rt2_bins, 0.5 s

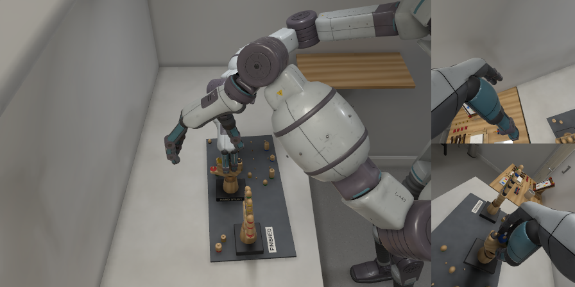R 712 -116 169, 1 0 -100, 18 98 0, 28, tips 22 33 152, 35 81 155, 9 82 154. L 804 205 570, 0 0 -100, -100 0 0, 119, tips 22 14 152, 30 -130 154, 6 -130 154. Base. Camera 841 861 1215, -6 -72 -69, -99 14 -5

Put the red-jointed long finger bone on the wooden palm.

0 128 128 136 128 128 128 173 128 126 128 127 131 128 128 130 128 128 128 128 128 128 128 0 128 128 128 128 128 128 128 128 128 128 128 128
